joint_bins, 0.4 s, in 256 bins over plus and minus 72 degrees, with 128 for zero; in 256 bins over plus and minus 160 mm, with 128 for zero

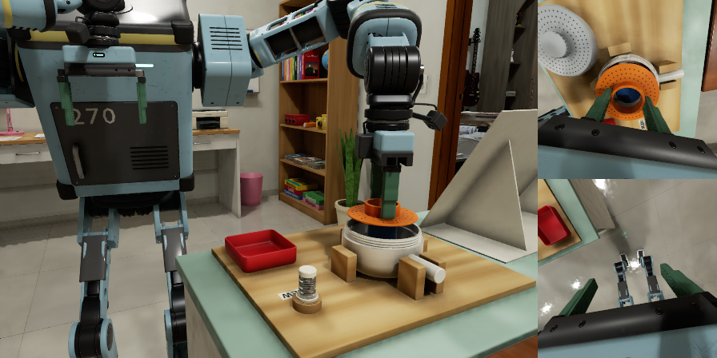R joints 127 11 -78 123 -75 96 -67, 299 1 253, 0 0 -100, 0 -100 0, 110. L joints -26 129 29 91 114 -61 95, 526 430 121, 0 0 -100, 96 -27 0, 54. Torso joints 390. Base. Camera 1043 99 297, -94 26 -22, 27 96 0

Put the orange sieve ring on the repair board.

128 128 128 128 128 128 128 255 143 120 119 155 116 131 146 101 128 128 128 128
